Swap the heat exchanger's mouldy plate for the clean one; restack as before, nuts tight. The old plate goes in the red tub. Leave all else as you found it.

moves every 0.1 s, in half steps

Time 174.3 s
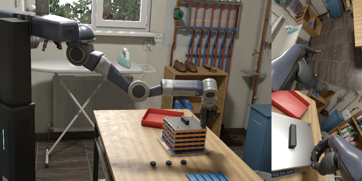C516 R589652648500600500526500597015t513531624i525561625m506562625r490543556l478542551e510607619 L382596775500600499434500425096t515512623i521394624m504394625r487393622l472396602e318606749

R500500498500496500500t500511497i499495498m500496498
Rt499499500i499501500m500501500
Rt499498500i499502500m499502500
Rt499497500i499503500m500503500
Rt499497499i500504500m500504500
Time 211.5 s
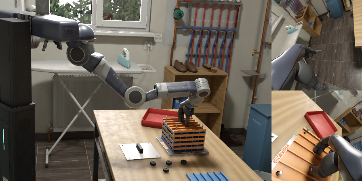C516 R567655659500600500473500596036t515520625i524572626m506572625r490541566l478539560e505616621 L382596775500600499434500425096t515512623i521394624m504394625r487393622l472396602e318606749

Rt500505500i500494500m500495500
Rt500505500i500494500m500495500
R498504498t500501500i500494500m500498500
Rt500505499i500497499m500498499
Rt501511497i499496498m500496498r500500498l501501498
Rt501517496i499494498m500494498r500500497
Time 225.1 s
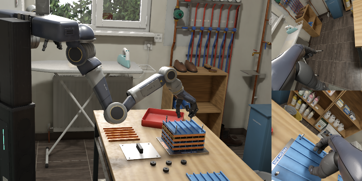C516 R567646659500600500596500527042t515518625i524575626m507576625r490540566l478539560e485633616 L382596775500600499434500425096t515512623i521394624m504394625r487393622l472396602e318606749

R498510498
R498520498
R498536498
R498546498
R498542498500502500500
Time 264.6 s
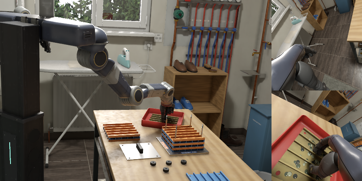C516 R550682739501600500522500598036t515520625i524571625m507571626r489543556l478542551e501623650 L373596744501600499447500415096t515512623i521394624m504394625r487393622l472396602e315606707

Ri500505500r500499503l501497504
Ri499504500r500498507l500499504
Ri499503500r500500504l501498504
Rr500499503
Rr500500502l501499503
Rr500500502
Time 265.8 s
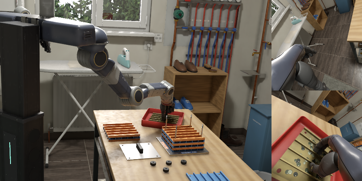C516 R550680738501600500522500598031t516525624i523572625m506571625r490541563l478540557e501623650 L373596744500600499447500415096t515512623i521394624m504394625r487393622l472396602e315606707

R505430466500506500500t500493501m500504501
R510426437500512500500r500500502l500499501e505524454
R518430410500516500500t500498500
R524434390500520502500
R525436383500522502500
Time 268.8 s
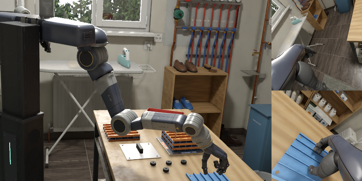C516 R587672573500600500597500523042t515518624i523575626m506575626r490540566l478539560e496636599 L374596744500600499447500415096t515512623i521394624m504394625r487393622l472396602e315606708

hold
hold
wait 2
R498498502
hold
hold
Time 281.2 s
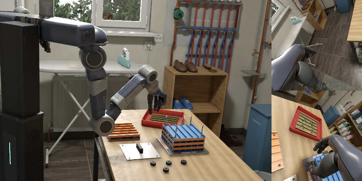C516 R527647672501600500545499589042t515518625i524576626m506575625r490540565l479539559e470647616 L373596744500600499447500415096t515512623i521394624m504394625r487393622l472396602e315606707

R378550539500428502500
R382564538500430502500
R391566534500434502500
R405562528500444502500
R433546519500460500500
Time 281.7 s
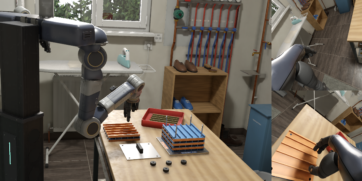C516 R496662682500600500484501599042t515518625i524576626m506575625r490540566l479539559e455647610 L373596744500600499447500415096t515512623i521394624m504394625r487393622l472396602e315606708

R461530511502476500500
R483514503
hold
hold
hold
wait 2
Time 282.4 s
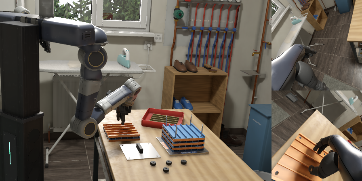C516 R491666683500600500474500596042t515518625i524576626m506575625r490540566l479539559e453647609 L373596744501600499447500415096t515512623i521394624m504394625r487393622l472396602e315606707

hold
hold
R502508498
R500518498
R498532498500498500500
R500540498
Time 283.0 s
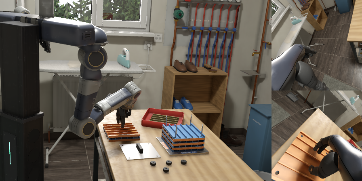C516 R491672683500600500473500596042t515518625i524576626m506575625r490540566l479539559e452647609 L373596744501600499447500415096t515512623i521394624m504394625r487393622l472396602e315606707

R500538498
R498530498
R500518498
R500510498500500500500
hold
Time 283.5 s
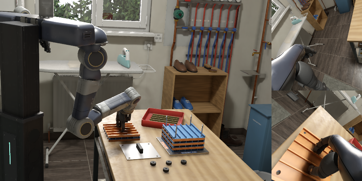C516 R491677683500600500473500596043t515518625i524576626m506575625r490540566l479539559e449646608 L373596744501600499447500415096t515512623i521394624m504394625r487393622l472396602e315606707

Rt500501500
Rt500505500i499495500m500496500
Ri499494500m500495500
Rt500506500m500495500
Rt500505500i500493500m500495500
Rt500505500i500493500m500495500
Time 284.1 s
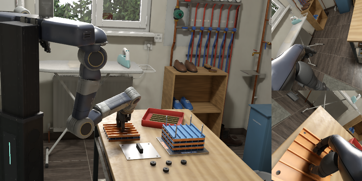C516 R491677683500600500473500596034t515521625i523571626m506570626r490540566l479539559e449646608 L373596744501600499447500415096t515512623i521394624m504394625r487393622l472396602e315606708

Rt500506500i500493500m500499500
Rt500502499i500497499m500498499
Rt501509498i499495498m500496498r500500499l500500499
Rt501515496i499492497m499492497r500500497l501500497
Rt502519495i499490497m499491497
Rr500500497
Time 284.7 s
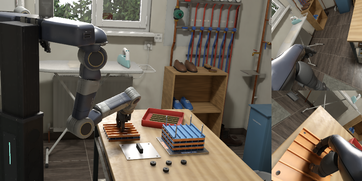C516 R491677684500600500473500596029t515524624i524568625m506568625r490540563l479539557e449646608 L373596744501600499447500415096t515512623i521394624m504394625r487393622l472396602e315606708

R501500496r500500497l501500497
R501494496
R501480496t501517496r500500497
R498468498r500500497l500500498
R498468498
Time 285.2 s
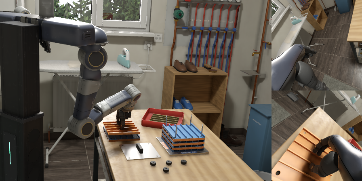C516 R491673683500600500473500596029t515524624i524568625m506568625r491540559l479539553e450647608 L373596744501600499447500415096t515512623i521394624m504394625r487393622l472396602e315606708

R500474498
R500484498r499501498l500501499
hold
hold
R507486495r500501499l500501499
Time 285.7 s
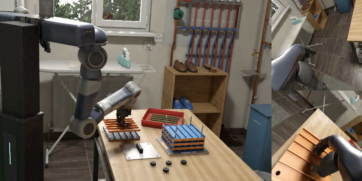C516 R491670683500600500473500596029t515524624i524568625m506568625r490540557l479540552e452647609 L373596744501600499447500415096t515512623i521394624m504394625r487393622l472396602e315606708

R518470491
R538444485
R555424480r500502499l500501499
R570414475e597496527
R579416473
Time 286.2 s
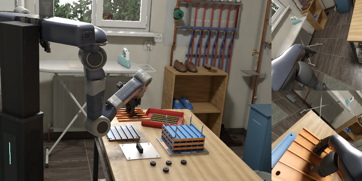C516 R505652679500600500473500596029t515524624i524568625m506568625r490543556l478542551e467647614 L373596744501600499447500415096t515512623i521394624m504394625r487393622l472396602e315606707

R590434467
R599454464
R609476462
R618490460
R620498458500502498500
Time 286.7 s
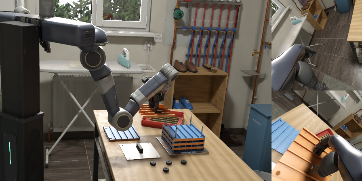C516 R534644670500600500473500596029t515524624i524568625m506568625r490543556l478542551e491640618 L373596744501600499447500415096t515512623i521394624m504394625r487393622l472396602e315606707

R618498458
R618498458
R614500461
R596502466
R574506474
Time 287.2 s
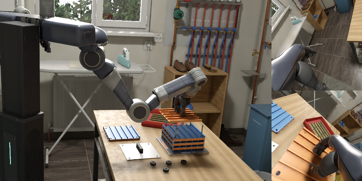C516 R564644661500600500473500596029t515524624i524568625m506568625r490543556l478542551e509628616 L374596743500600499447500415096t515512623i521394624m504394625r487393622l472396602e315606707

R544508484
R518506493
hold
R498500498
hold
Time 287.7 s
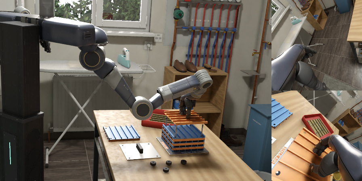C516 R568645659500600500474500596029t515524624i524568625m506568625r490543556l478542551e513625616 L374596744500600499447500415096t515512623i521394624m504394625r487393622l472396602e315606707

hold
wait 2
R496498501
hold
R496498499
hold
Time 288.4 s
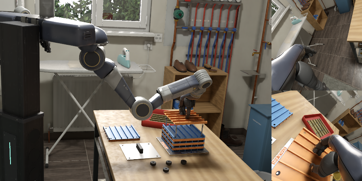C516 R568645659501600500474500596029t515524624i524568625m506568625r490543556l478542551e512626616 L374596744500600499447500415096t515512623i521394624m504394625r487393622l472396602e315606707

hold
hold
R498502500
R498506500
R498510498
R498510498
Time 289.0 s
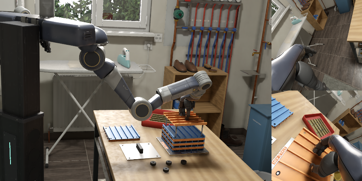C516 R567647659500600500474500596029t515524624i524568625m506568625r490543556l478542551e512626616 L374596744500600499447500415096t515512623i521394624m504394625r487393622l472396602e315606707

R498510498
R500506498
R500502498
hold
R498498500
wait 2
R498504500
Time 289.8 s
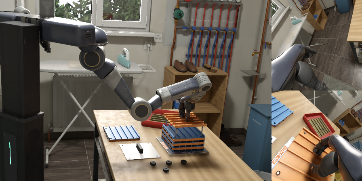C516 R568649660501600500474500596029t515524624i524568625m506568625r490543556l478542551e511627616 L374596744500600499447500415096t515512623i521394624m504394625r487393622l472396602e315606707

R498510498500502500500
R496512497
R498512500
R500508500
hold
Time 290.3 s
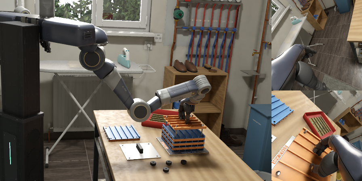C516 R568652660500600500474500597029t515524624i524568625m506568625r490543556l478542551e510628616 L374596743500600499447500415096t515512623i521394624m504394625r487393622l472396602e315606707

R498500500
R496502499
R496502497
R497502495
R499502496
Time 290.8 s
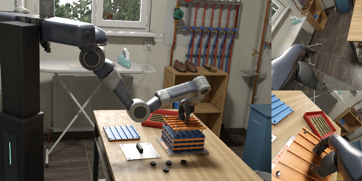C516 R567653659501600500474500597029t515524624i524568625m506568625r490543556l478542551e510628615 L374596744500600499447500415096t515512623i521394624m504394625r487393622l472396602e315606707

R500500498
hold
R498498500
hold
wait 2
R500508500
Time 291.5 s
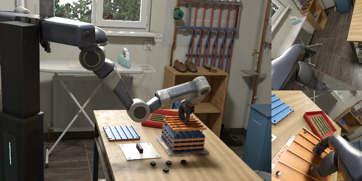C516 R567653659501600500474500597029t515524624i524568625m506568625r490543556l478542551e510628615 L374596744500600499447500415096t515512623i521394624m504394625r487393622l472396602e315606707

R500518500
R498528498
R498530498
R498524498
R498514498t502513497i499493499m500494498
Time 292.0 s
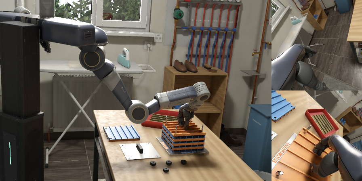C516 R567660660500600500474500597029t515524624i524568625m506568625r490543556l478542551e508630615 L374596744500600499447500415096t515512623i521394624m504394625r487393622l472396602e315606707

Rt501505499i499498499m500498499
Rt500499500i500501500m500501500
Rt500498500i500502500m500502500
Rt500497500i500503500m500503500
Rt500497500i500504500m500503500
Rt500497500m500503500
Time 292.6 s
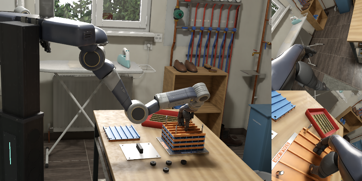C516 R567661659501600500474500597036t515521624i524571625m506572625r490543556l478542551e508630615 L374596744500600499447500415096t515512623i521394624m504394625r487393622l472396602e315606707

Rt500497500i500503500
Rt500497500
hold
Ri501501500
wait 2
R500488500t501498500i500503500m500503500r500500503l500499504
R498470500r500499504l500499503
R494446501500502500500t501500500i499502500m500502500r500498507l501498506
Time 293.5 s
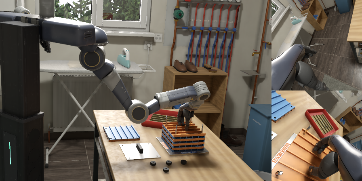C516 R567658660501600500474500597044t515517624i524576625m506575625r490542558l478541553e508629615 L374596744500600499447500415096t515512623i521394624m504394625r487393622l472396602e315606707

R483434503500508500500t500501500i499500500r500499504l500499503
R457442512500524500500t500502500r499501504
R426462522500542500500r500500502l500500502
R400480531500558500500r500500502e408562502
R385494536500566502500
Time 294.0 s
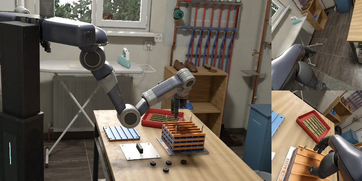C516 R553646664501600499504501600042t515518624i523576625m506576625r490541564l478540557e497637616 L374596743500600499447500415096t515512623i521394624m504394625r487393622l472396602e315606707

R376500539502572502500r500499501l501500502
R372504540502576500500r500499501
R374518540500574500500r500499501
R378534539500572500500
R385552534500570502500r500500501
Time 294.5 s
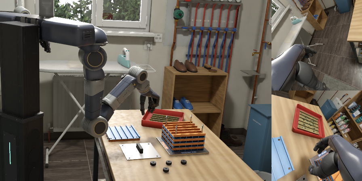C516 R522649674500600499561500579042t515518624i523576625m506576625r490540565l479540559e461647613 L373596744500600499447500415096t515512623i521394624m504394625r487393622l472396602e315606708

R392566532502566500500
R400570529502560498500
R409566527500556500500
R435550520500542500500
R465534511500526500500
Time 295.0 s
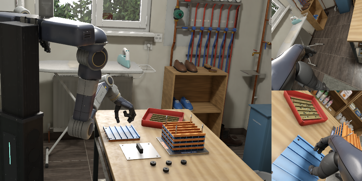C516 R493667683500600500595500532042t515518624i523576625m506576625r490540566l479540559e451646603 L373596744501600499447500415096t515512623i521394624m504394625r487393622l472396602e315606708

R485518503502512500500
R496504499502504500500
hold
hold
hold
hold
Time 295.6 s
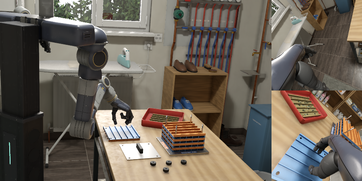C516 R491669683500600500596500527042t515518624i523576625m506576625r490540566l479540559e452646603 L373596744501600499447500415096t515512623i521394624m504394625r487393622l472396602e315606708

R503500496
hold
R503500496
hold
hold
R500510498
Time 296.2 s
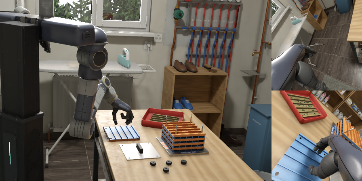C516 R491669683500600500596500527042t515518624i523576625m506576625r490540566l479540559e452646603 L373596744501600499447500415096t515512623i521394624m504394625r487393622l472396602e315606708

R501520496
R501532496
R501538496
R501536496500498500500
R498530498
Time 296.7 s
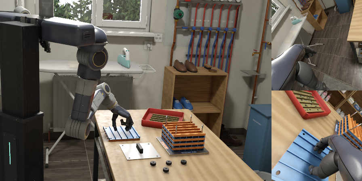C516 R491678683500600500596500527042t515518624i523576625m506576625r490540566l479540559e448645601 L373596744501600499447500415096t515512623i521394624m504394625r487393622l472396602e315606708

R500520498
R500510498
hold
R501504496t500504500i500496500m500496500
hold
Ri500496500m500495500
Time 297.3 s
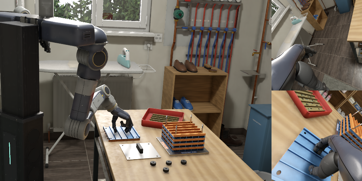C516 R491680683500600500596500528039t515518624i523573625m506573625r490540566l479540559e448645600 L373596744501600499447500415096t515512623i521394624m504394625r487393622l472396602e315606708

Rt500505500i500496500m500495500
Ri500496500
Rt500505500i500496500m500501500
Rt500505500i500501500m500501500
Rt500506500
hold
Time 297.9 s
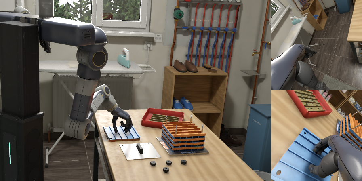C516 R491680683500600500596500528035t515521625i524571625m506571625r490540566l479540559e448645600 L373596744501600499447500415096t515512623i521394624m504394625r487393622l472396602e315606708

Rt500507500
Rt500507500
hold
Rt500508499
Rt500506499i500499500m500498500
Rt501511497i500495499m500495498r500500498l500500498
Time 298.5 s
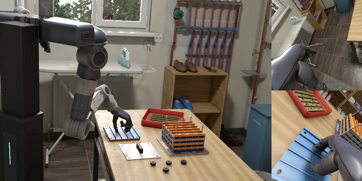C516 R491680683500600500596500528031t515525625i524572625m506572626r490540566l479540559e448645600 L373596744501600499447500415096t515512623i521394624m504394625r487393622l472396602e315606708

Rt501517495i499491498m500491497r500500497
Rt501518495i499491498m500490497l500500497
R500502498r500500497
R500496498r500500497l501501498
R500482498l501501498
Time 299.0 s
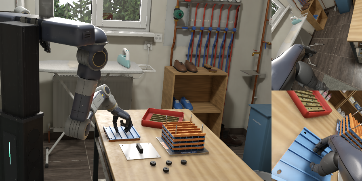C516 R491679683500600500596500527029t515526624i524570625m507570625r490540562l479540556e448645600 L373596744501600499447500415096t515512623i521394624m504394625r487393622l472396602e315606708

R500468498r500500497l501501498
R500466498
R501474496r500500497l500500498
R499486496
R498494498r500501498l500500498
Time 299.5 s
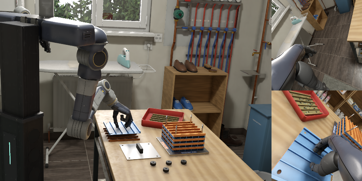C516 R491673683500600500596500528029t515526624i524570625m507570625r491540558l479541553e450646602 L373596744501600499447500415096t515512623i521394624m504394625r487393622l472396602e315606708

hold
hold
R509486496t502517495r499501499l500501499
R520468492
R535442487
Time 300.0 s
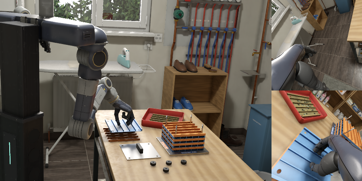C516 R494668682500600500596500528029t516526624i524571625m507570625r490542557l478542551e451646603 L373596744501600499447500415096t515512623i521394624m504394625r487393622l472396602e315606708

R553420480r500501499
R566406476
R572406473
R583424470
R596446466
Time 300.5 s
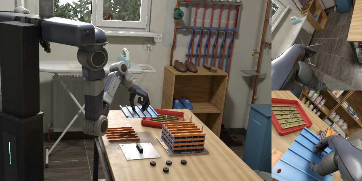C516 R514646676500600500596500528029t516526624i524571625m507570625r490542556l478542551e465647614 L373596744501600499447500415096t515512623i521394624m504394625r487393622l472396602e315606708

R608472460e555492519
R616490458500502500500
R621496456
R622498459
R620500458
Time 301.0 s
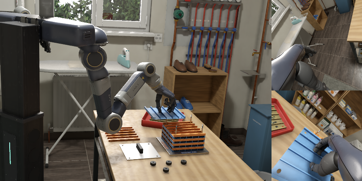C516 R546644666499600500596501527029t516526624i524571625m507570625r490542556l478542551e479645618 L373596744501600499447500415096t515512623i521394624m504394625r487393622l472396602e315606708

R616500458
R599502464
R577506472
R546508483
R520508492
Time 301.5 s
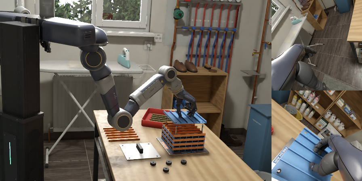C516 R567645659499600500596501527029t516526624i524571625m507570625r490542556l478542551e490641618 L374596743500600499447500415096t515512623i521394624m504394625r487393622l472396602e315606708

hold
hold
hold
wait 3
R498498500t500517495r500501500
hold
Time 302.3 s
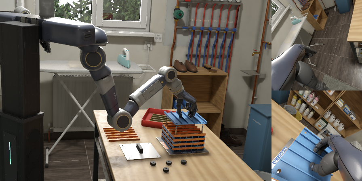C516 R567646659500600500596500527029t516526624i524571625m507570625r490543556l478542551e490641618 L374596744500600499447500415096t515512623i521394624m504394625r487393622l472396602e315606708

hold
hold
R498502498
R496506497
R498510498502498500500
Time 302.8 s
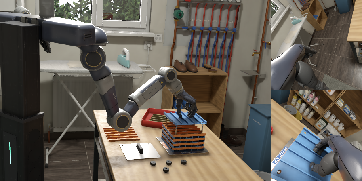C516 R567646659500600500596500527029t515526624i524570625m507570625r490543556l478542551e489641618 L374596744500600499447500415096t515512623i521394624m504394625r487393622l472396602e315606708

R498512498
R498510498
R498508498
hold
hold
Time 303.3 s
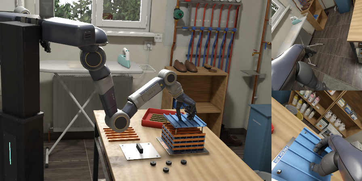C516 R567649659499600501596500528029t515526624i524570625m507570625r490543556l478542551e488642618 L374596744500600499447500415096t515512623i521394624m504394625r487393622l472396602e315606708

hold
R500504500
R500508500
R500512498500502500500
R500512498
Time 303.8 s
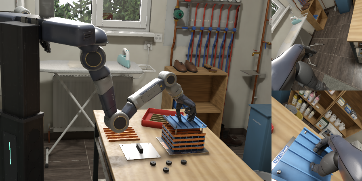C516 R567651659499600501596500527029t515526624i524570625m507570625r490543556l478542551e487642618 L373596744500600499447500415096t515512623i521394624m504394625r487393622l472396602e315606708

R500508498
R500504500
R498502500
R496502499t502516496m499491497
R496502497
